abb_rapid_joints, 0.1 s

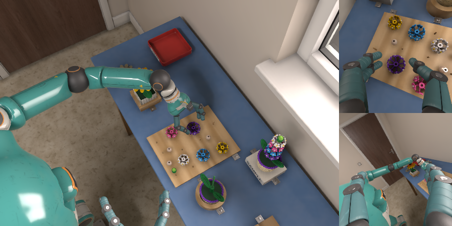R joints 25 59 52 136 -50 67 -76, 311 -222 1218, 35 93 -7, 83 -35 -43, 126, tips 0 -75 146, 12 74 147, -12 74 147. L joints 81 35 -48 69 -101 64 -128, 646 12 844, 23 -53 -82, -96 -24 -11, 58, tips 0 39 145, 12 -37 147, -12 -37 146. Torso joints 431. Base. Camera 304 -453 2014, 22 42 -88, 83 -55 -5
T_ROB_R: MoveAbsJ [24.8,58.7,52.0,135.7,-50.0,67.2,-75.7], vmax, fine, tool0;
T_ROB_R: g_MoveTo 126.1;
T_ROB_R: Set_thumb [0.0,-74.9,145.6];
T_ROB_R: Set_index [11.5,73.6,146.7];
T_ROB_R: Set_middle [-11.5,73.6,146.7];
T_ROB_L: MoveAbsJ [80.8,34.9,-47.8,68.9,-101.4,63.9,-127.7], vmax, fine, tool0;
T_ROB_L: g_MoveTo 58.5;
T_ROB_L: Set_thumb [0.0,38.5,145.5];
T_ROB_L: Set_index [11.5,-37.0,146.6];
T_ROB_L: Set_middle [-11.5,-37.1,146.4];
Set_torso [430.6];
Set_base [0.0,0.0,0.0];

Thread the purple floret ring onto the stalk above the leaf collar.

T_ROB_L: MoveAbsJ [80.2,34.6,-48.0,68.7,-101.7,63.2,-128.1], vmax, fine, tool0;
T_ROB_L: g_MoveTo 58.8;
T_ROB_L: Set_thumb [0.0,38.8,145.5];
T_ROB_L: Set_index [11.5,-37.3,146.6];
T_ROB_L: Set_middle [-11.5,-37.5,146.5];
Set_base [0.2,0.2,0.0];
